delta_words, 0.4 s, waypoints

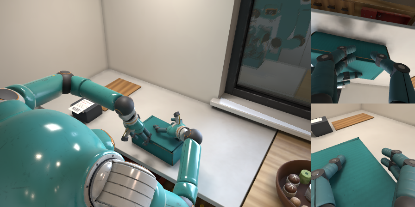R 48 762 946, -43 37 82, 89 6 45, 76, tips 0 -47 146, 12 46 146, -12 46 147. L -61 756 836, 21 94 28, -87 5 50, 30, tips 0 24 145, 12 -23 147, -12 -23 147. Base. Camera 847, 0 56 83, 100 -1 0

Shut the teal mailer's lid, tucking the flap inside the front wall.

R left 2 down 6 tipaway 6 tipright 5 open 1t500500500i500500500m500500500 L left 32 up 20 away 22 tipaway 4 cw 17 tipleft 5 close 8t500496500i500503499m500504500 B500500500
